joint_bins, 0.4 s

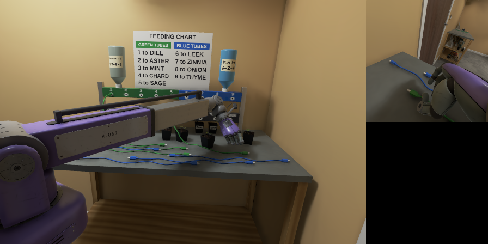R joints 19 91 291 -44 -97 134, 741 -393 53, 23 -37 -90, -84 -54 0, 9, tips 17 28 104, 18 68 105, 6 36 86, -8 31 78, -18 32 70. Torso joints 570. Base. Camera -139 -496 402, 87 40 -28, 42 -91 3

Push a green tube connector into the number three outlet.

132 117 142 128 138 133 23 128 128 128 128 128 128 128 128 128 128 128 128 128 128 128 128 128 128 128
